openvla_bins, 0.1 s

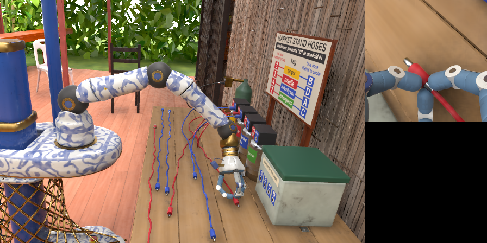R 184 272 974, 6 96 -28, -18 29 94, 9, tips 0 -14 131, 11 5 132, -11 5 132. Base. Camera 606, 7 -93 -36

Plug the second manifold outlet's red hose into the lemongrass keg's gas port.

127 116 128 128 122 126 0 128 128 128 128 128 128 128 128 128 128 128 128
